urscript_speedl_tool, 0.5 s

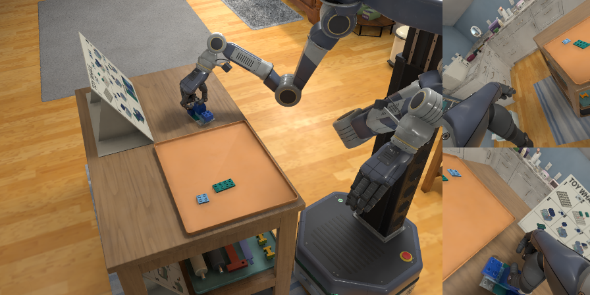R -132 851 1206, 0 100 0, -83 0 -55, 12, tips 17 28 107, 18 66 108, 7 44 74, -10 40 65, -21 38 59. L 317 740 673, 0 100 0, 85 0 53, 96, tips 15 12 123, 21 -106 124, 4 -106 125, -13 -107 122, -28 -104 102. Camera 920, -3 65 76, 100 5 0

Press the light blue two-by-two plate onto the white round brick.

speedl(in_tool([0.195, 0.105, 0.010, 0.01, 0.00, 0.17]), a=5) # right
rq_move(224) # right
set_thumb([0.000, 0.000, 0.000]) # right
set_index([0.000, 0.000, 0.000]) # right
set_middle([0.000, 0.000, 0.000]) # right
set_ring([0.000, 0.000, 0.000]) # right
set_little([0.000, 0.002, 0.001]) # right
speedl(in_tool([0.000, 0.000, 0.000, 0.00, 0.00, 0.00]), a=5) # left
rq_move(0) # left
set_thumb([0.000, 0.000, 0.000]) # left
set_index([0.000, 0.000, 0.000]) # left
set_middle([0.000, 0.000, 0.000]) # left
set_ring([0.000, 0.000, 0.000]) # left
set_little([0.000, 0.000, 0.000]) # left
